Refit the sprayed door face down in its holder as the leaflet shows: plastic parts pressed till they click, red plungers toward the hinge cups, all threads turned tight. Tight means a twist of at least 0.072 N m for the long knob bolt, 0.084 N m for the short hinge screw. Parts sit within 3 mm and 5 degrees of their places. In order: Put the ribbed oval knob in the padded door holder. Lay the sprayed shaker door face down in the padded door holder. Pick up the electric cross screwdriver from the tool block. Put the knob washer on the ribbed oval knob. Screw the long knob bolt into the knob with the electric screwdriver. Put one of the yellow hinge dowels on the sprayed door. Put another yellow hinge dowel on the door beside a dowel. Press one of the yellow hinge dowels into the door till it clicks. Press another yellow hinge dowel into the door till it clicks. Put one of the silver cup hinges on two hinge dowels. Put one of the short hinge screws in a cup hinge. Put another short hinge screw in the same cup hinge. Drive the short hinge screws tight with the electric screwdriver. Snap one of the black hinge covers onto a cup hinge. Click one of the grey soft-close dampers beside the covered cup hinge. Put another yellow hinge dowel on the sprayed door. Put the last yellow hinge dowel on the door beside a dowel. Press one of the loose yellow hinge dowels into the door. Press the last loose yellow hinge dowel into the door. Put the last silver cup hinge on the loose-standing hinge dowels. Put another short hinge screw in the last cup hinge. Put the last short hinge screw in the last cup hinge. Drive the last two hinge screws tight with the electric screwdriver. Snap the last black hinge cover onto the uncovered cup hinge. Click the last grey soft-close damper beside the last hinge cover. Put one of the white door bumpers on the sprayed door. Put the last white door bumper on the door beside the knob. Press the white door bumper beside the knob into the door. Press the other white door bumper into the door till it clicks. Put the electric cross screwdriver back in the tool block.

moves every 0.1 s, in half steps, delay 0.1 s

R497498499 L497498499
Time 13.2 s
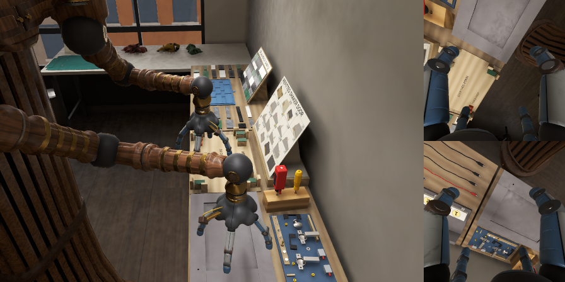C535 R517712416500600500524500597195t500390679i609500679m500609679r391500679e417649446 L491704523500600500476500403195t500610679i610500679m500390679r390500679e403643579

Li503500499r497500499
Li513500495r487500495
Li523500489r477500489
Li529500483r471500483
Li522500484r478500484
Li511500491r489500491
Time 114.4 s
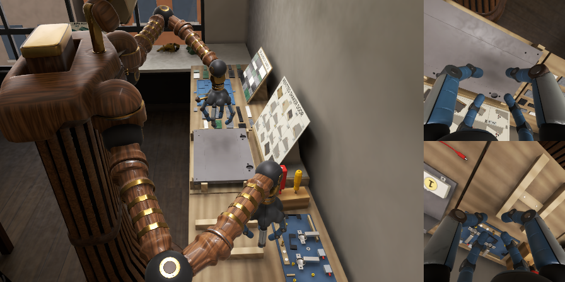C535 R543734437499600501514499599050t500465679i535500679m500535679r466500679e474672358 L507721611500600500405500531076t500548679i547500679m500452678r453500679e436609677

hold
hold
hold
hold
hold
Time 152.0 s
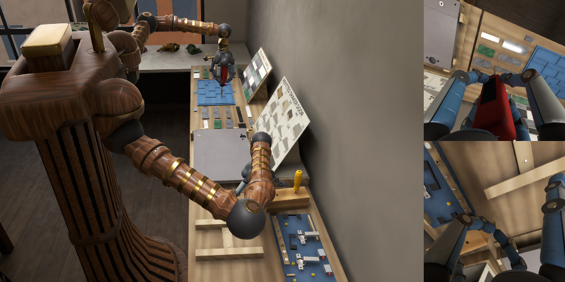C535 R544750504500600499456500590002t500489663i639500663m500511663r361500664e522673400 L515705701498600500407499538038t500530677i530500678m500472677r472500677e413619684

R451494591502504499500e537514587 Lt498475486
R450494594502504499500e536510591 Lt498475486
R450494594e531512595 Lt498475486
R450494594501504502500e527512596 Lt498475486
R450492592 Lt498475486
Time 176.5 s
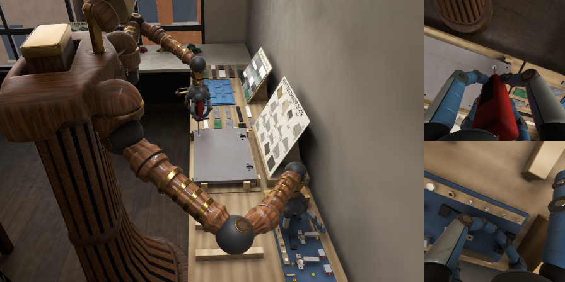C535 R577771481500600500533500594002t500490664i646500658m500511664r354500658e515687399 L481725632499600499408499539036t500530677i530498677m501475676r474499676e398620684

Rr505500504
Rm500498499r504500503
R497496499 L497492499
R499480498 L498472501
R499464498e508478497 L503454508
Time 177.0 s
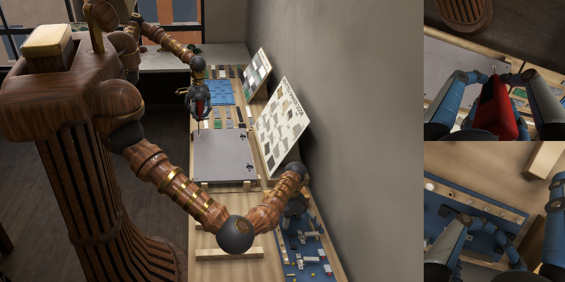C535 R577771482500600500533500594002t500489663i643500660m500511663r360500662e515687399 L481724632499600499408499539036t500530677i530498677m501475676r474499676e398620684

R494458502500502500500 L517456536
R489458510 L532466567500498500500
R478462529500504500500 L542472585e502494499
R468464547500508500500 L545472592e506494500
R454466563500510500500 L545472592e515500501
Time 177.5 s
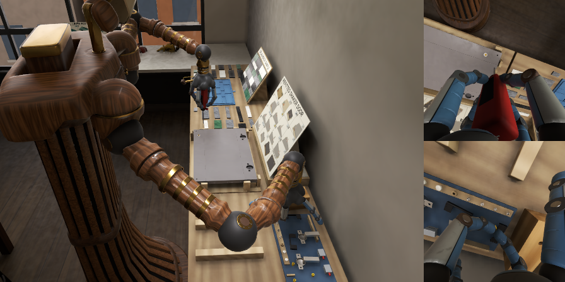C535 R574760486500600500536500593002t500489663i643500661m500511663r360500662e517683398 L488715648498600499408499538036t500530677i530498677m501475676r474499676e395615683

R445464574500512500500 L545472592e520502502
R443460579501512502500 L544472590e524500502
R443460579501512502500 L544472590e529502503
R443462579501512502500 L544472590e535504503
R443462579501512502500 L544472590e541508503
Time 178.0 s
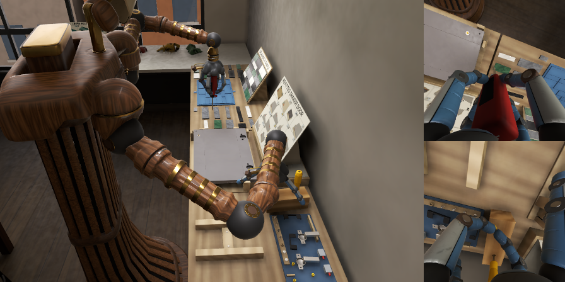C535 R560750507500600500546500589002t500489663i643500661m500511663r360500662e523683408 L501708674498600498408499538035t500530677i530498677m501475676r474499676e399615683

R446464581500514500500 L544472590e547508502
R449470586500514500500 L544472589504498499500e551508501
R453476591503514501500 L540478579e551506499
R458482593503514501500 L533486565
R465488595500514500500e523500596 L517504536
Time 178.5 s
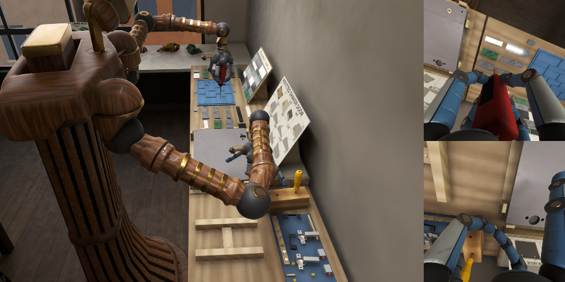C535 R546742532500600500558500581002t500489663i643500661m500511663r360500662e530683426 L513703698498600498407499538035t500530677i530498677m501475676r474499676e410618684

R469494600500514500500e521498601 L504520511
R472496601502516499500e514500601 L497516499502500499500t499474485r535499477
R471498599502516499500e508500601
R473498598502516499500e503496601 L498494494
R476498600502516499500
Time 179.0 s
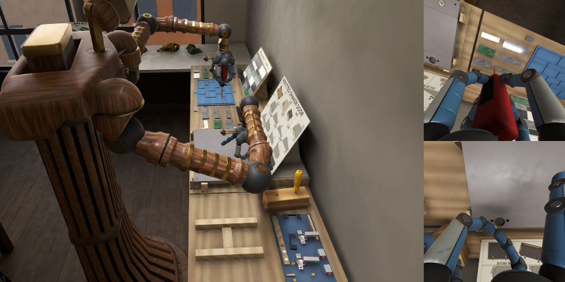C535 R538741560500600499570501572002t500489663i643500661m500511663r360500662e535683454 L515706702498600499407499538035t500530677i530498677m501474676r474498676e413620684

R478500601502514499500
R481500602504514499500
R487504602504516499500e484488601
R493506602501516497500e481480602
R502508601501516497500e474482607
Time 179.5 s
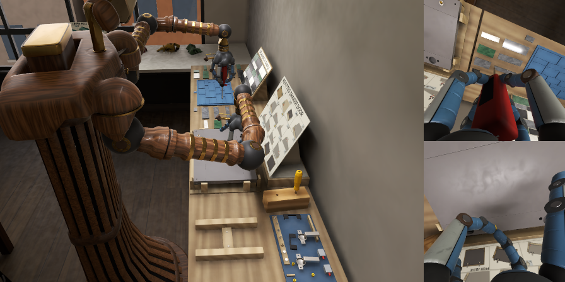C535 R534742588499600499580501560002t500489663i643500661m500511663r360500662e532681482 L515706702499600499407499538035t500530677i530498677m501474676r474498676e413620684

R508510601504516499500e468484602
R516512600504516499500e462478602
R519514597503514497500
R518512589503512497500
R515510579503512497500
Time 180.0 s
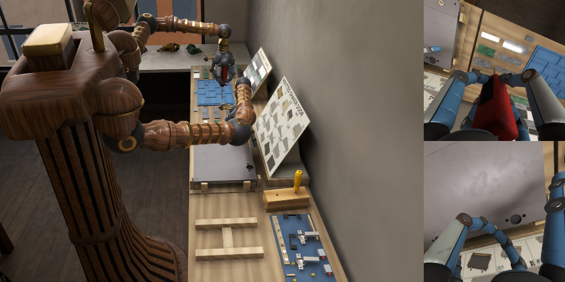C535 R537746617499600498588502548002t500489663i643500661m500511663r360500662e523675511 L515706702499600499407499538035t500530677i530498677m501474676r474498676e413620684

R514510569503512497500
R514512557503510497500
R513512549505506496500
R509518531503504497500
R504524511
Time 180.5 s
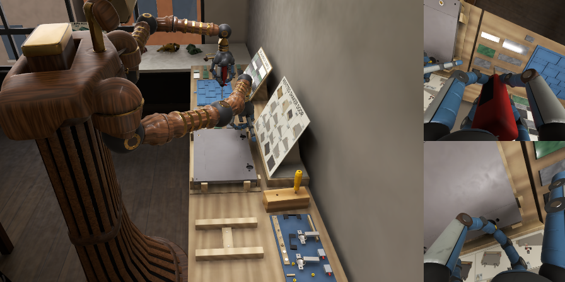C535 R540750634498600499592502540002t500489663i643500661m500511663r360500662e506669535 L515706702499600499407499538035t500530677i530498677m501474676r474498676e413620684

R502520499
R502510493
hold
R498496494501500497500 Lt499474485i466501480m502531481
hold
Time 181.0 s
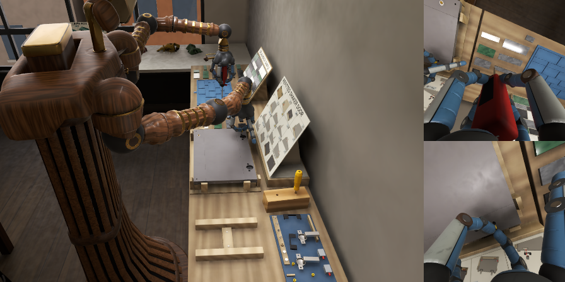C535 R541754636499600499592501539002t500489663i643500661m500511663r360500662e501669539 L515706702499600499407499538035t500529677i530498677m501474676r474498676e413620684

hold
hold
hold
hold
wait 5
R494494489
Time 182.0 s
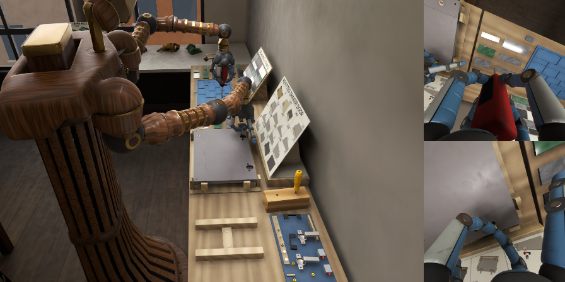C535 R541754636500600500592500539002t500489663i643500661m500511663r360500662e501669539 L515706702499600499407499538035t500529677i530498677m502474676r474498676e413620684

L499494496
hold
hold
hold
R494506496
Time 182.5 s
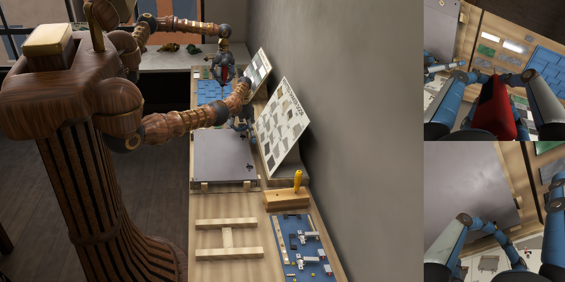C535 R541753635500600500592500539002t500489663i643500661m500511663r360500662e503669538 L515706702499600499407499538035t500529677i530498677m502474676r474498676e413620684

R494516494 L497494497
R495516493
R497510492
R495506493
R495506493
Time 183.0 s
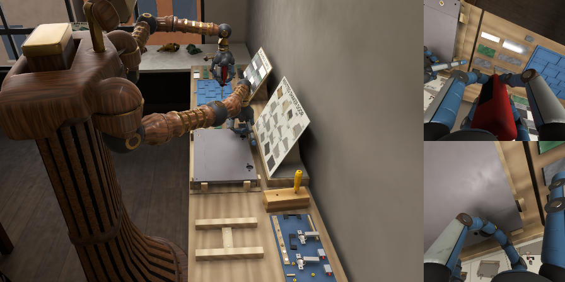C535 R540757635500600500592500539002t500489663i643500661m500511663r360500662e501671539 L515706702499600499407499538035t500529677i530498677m502474676r474498676e413620684

Lt499474484i465501479m501532480r535500477
hold
hold
hold
hold
Rt500501500m500499499
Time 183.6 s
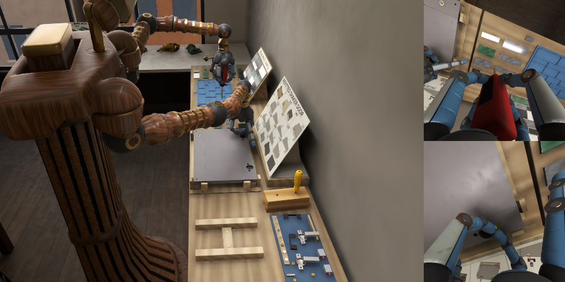C535 R540758635500600500592500539002t500489663i643500661m500511663r360500662e501671539 L515706702499600499407499538035t500529677i530498677m502474676r474498676e413620684

Rt500501500m500499500
Rt500499500m500501500
Rt500498500m500502500
Rt500497500m500503500
Rt500495500i501500499m500505500r498500499
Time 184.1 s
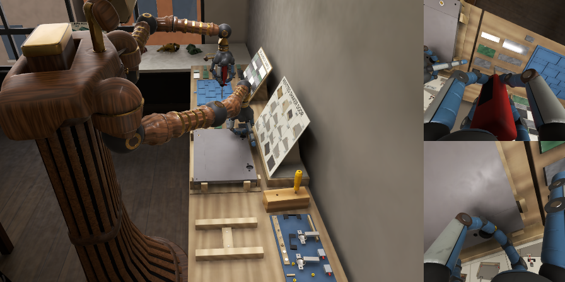C535 R540758635500600500592500539005t500488663i643500661m500512663r360500662e501671539 L515706702499600499407499538035t500529677i530498677m502474676r474498676e413620684

Ri502500498r496500497
Rm500502500r496500497
Ri502500498r497500497
Rr498500498
Ri501500499
Ri501500499r499500499
R496484495
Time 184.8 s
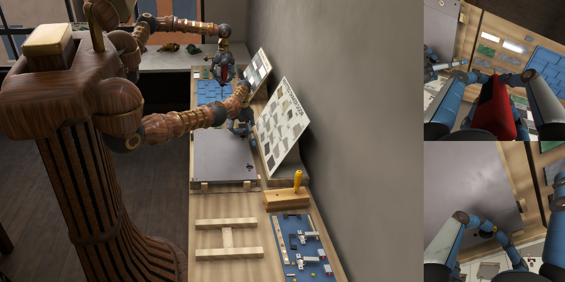C535 R540758635500600500592500539013t500484663i645500658m500516663r355500658e501671539 L515706702499600499407499538035t500529677i530498677m502474676r474498676e413620684

R495462493
R496452482500498500500t500498500m500502500e524484479
R498462458500494500500e547498454
R498472441501492502500e555510438
R499484424501490502500
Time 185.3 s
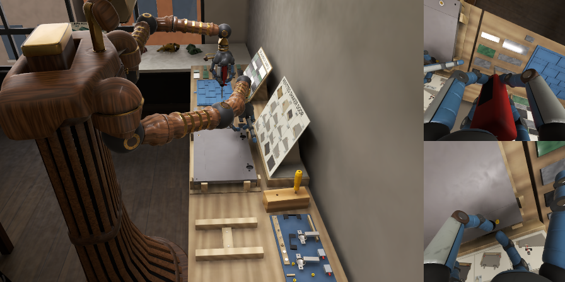C535 R540750632501600500591499541016t500482663i646500657m500518663r354500657e509670531 L515706702499600499407499538035t500529677i530498677m502474676r474498676e413620684

R499496407499486503500
R500504396499484503500 Lt499474485i465500479
R498506392499482503500e544528402
R499506388499482503500e540522401
R501504387499482503500e532522404
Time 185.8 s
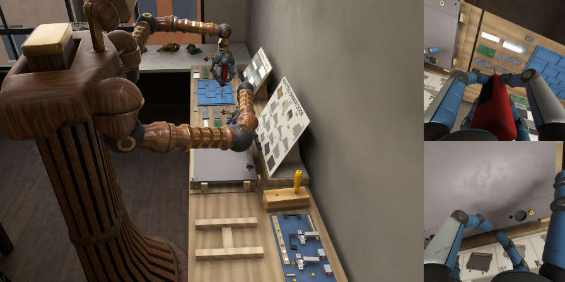C535 R540749608501600501585499553017t500482663i646500657m500518663r354500657e526679503 L515706702499600499407499538035t500529677i530497677m502474676r474498676e413620684

R501506389496482501500e522524405
R501506389496482501500e516520407
R503506389497482503500e514516406
R508506389499482503500e509514406
R510506389499482503500e505512405
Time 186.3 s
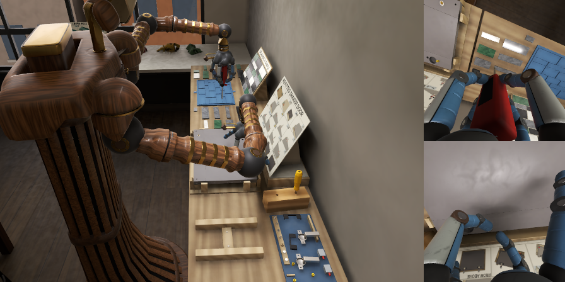C535 R541750578501600501574499567017t500482663i646500657m500518663r354500657e532685473 L515706702499600499407499538035t500529677i530497677m502474676r474498676e413620684

R512504390496482501500e499508407
R515504391496482501500e495504408
R517506390498482501500e493500407
R519506390498482501500e490498406
R519506390498482501500e485496410
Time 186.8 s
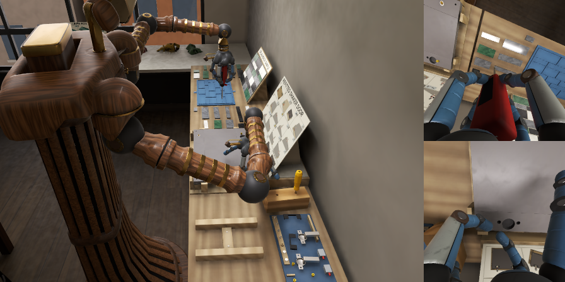C535 R545752549501600501562499579017t500482663i646500657m500518663r354500657e532687444 L515706702499600499407499538035t500529677i530497677m502474676r474498676e413620684

R519504390499482503500e482494411
R519504392499484503500e478492412
R517506392498484501500e473494416
R515504393498482501500e471488417
R517504392498482501500e467484418
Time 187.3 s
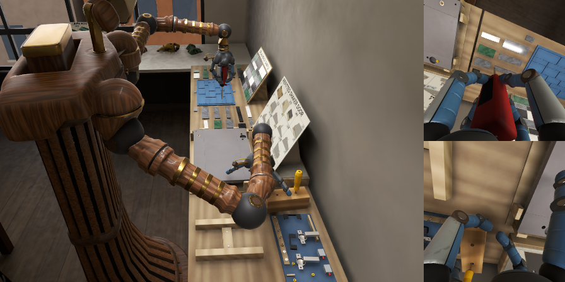C535 R550754519500600501548499588017t500482663i646500657m500518663r354500657e525686417 L515706702499600499407499538035t500529677i530497677m502474676r474498676e413620684

R519502392498484501500e464484421
R522504393498484501500e463482426
R524504394498484501500e463480430
R526504393498482501500e462478435
R529504395500482500500e462478441
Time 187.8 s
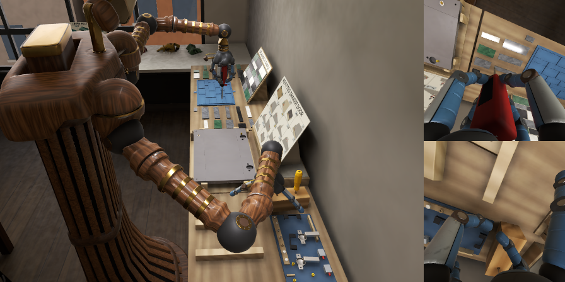C535 R556755490500600500532500595017t500482663i646500657m500518663r354500657e515681394 L515706702499600499407499538035t500529677i530497677m502474676r474498676e413620684

R531504396500484500500
R534504397500484500500
R534504397500484500500
R533504395498484501500e470476462
R533504395497484499500e473474465
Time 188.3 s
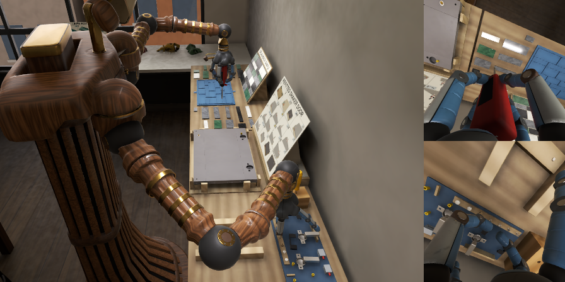C535 R565756462500600501516499599017t500482663i646500657m500518663r354500657e503676378 L515706702499600499407499538035t500529677i530497677m502474676r474498676e413620684

R534502397499484498500e472480469
R529506407500486500500e474488475
R526508417499488498500e481490481
R516518443499490498500
R506528475
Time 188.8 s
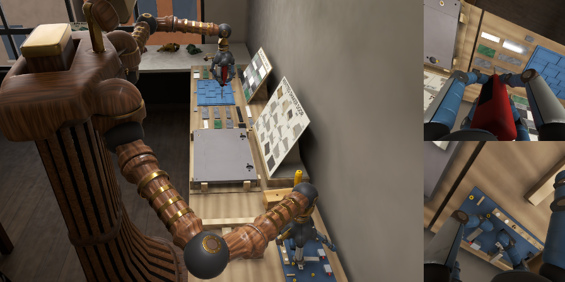C535 R574758436500600500501500600017t500482663i646500657m500518663r354500657e495671370 L515706701499600499407499538035t500529677i530497677m502474676r474498676e413620684

R500524494
R498510501
R498500501
hold
hold
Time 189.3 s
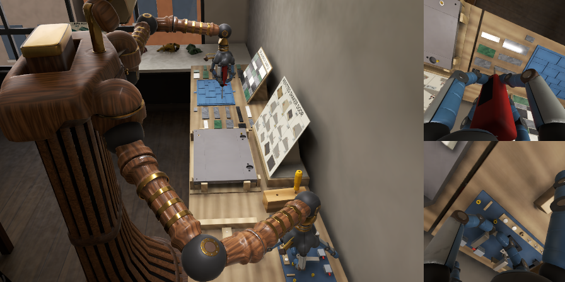C535 R575763433500600500499500600017t500482663i646500657m500518663r354500657e494673370 L515706701499600499407499538035t500529677i530497677m502474676r474498676e413620684

hold
hold
hold
Lt499475485m502533480
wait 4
R500500500
R501502502
hold
